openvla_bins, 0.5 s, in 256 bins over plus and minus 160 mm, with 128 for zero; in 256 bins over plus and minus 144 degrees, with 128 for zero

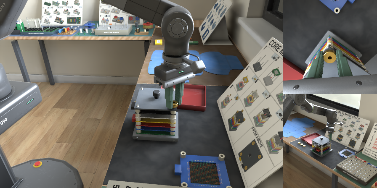R 95 24 663, 4 86 50, -83 31 -47, 23. Base. Camera 1241, -4 -86 -50

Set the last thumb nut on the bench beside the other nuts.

128 127 127 126 103 113 33 128 128 128
